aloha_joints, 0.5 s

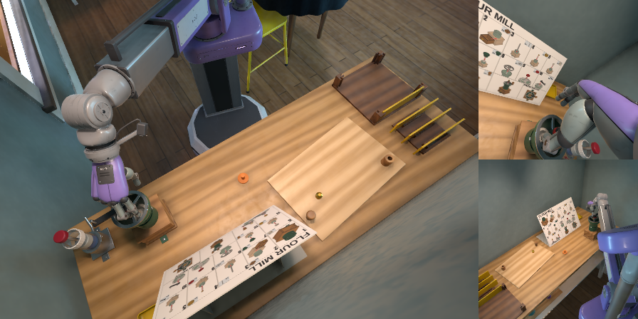R joints 27 105 193 11 -68 -20, 747 -303 281, 2 -4 -100, 99 -15 3, 67, tips 15 7 122, 24 90 123, 6 87 123, -9 31 78, -18 32 70. Torso joints 642. Base. Camera 980 -53 843, -42 4 -91, 25 97 -8
[0.471, 1.837, 0.193, 0.189, -1.185, -0.347, 0.72, 0.015, 0.007, 0.122, 0.024, 0.090, 0.123, 0.006, 0.087, 0.123, -0.009, 0.031, 0.078, -0.018, 0.032, 0.070, 0.642, 0.000, 0.000, 0.000]

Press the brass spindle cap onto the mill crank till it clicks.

[0.301, 1.781, 0.156, 0.152, -1.129, -0.284, 0.45, 0.015, 0.019, 0.122, 0.024, 0.076, 0.123, 0.006, 0.074, 0.123, -0.009, 0.031, 0.077, -0.018, 0.032, 0.070, 0.642, 0.000, 0.000, 0.000]
